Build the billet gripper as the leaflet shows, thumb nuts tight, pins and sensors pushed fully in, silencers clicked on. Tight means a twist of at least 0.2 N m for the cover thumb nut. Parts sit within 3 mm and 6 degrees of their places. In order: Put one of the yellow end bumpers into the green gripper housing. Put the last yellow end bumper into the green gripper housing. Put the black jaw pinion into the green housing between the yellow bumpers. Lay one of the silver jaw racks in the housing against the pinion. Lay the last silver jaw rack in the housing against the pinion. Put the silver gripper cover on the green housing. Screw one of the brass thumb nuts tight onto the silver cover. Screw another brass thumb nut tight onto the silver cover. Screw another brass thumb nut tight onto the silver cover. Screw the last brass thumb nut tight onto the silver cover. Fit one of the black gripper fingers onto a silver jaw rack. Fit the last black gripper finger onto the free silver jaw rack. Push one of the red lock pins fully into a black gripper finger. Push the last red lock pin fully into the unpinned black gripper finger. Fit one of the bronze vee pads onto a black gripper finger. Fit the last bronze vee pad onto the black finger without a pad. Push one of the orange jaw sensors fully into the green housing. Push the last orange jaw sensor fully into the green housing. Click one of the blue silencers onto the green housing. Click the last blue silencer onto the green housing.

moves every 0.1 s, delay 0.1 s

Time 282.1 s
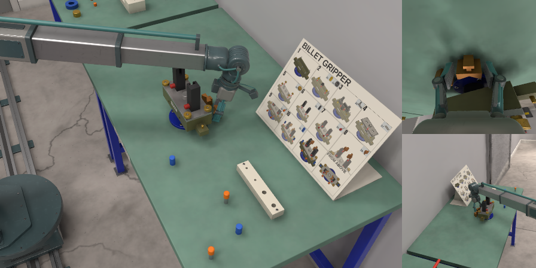C546 R514750514474597502491500400057e504693514

hold
hold
hold
hold
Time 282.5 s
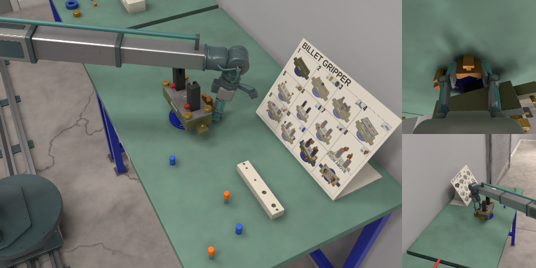C546 R514750514474597502491500400044e504693514

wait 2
R500494500
R500487500
R500474500
R500462500
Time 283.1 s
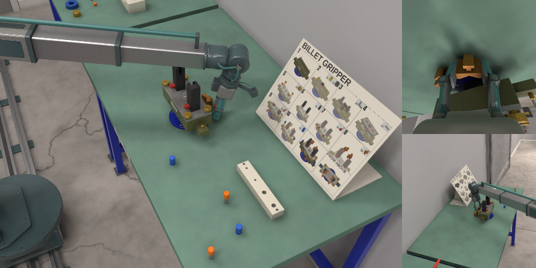C546 R514749514474597502491500400044e504692514

R501451500
R500445500
R500441500
R499441500500499500500
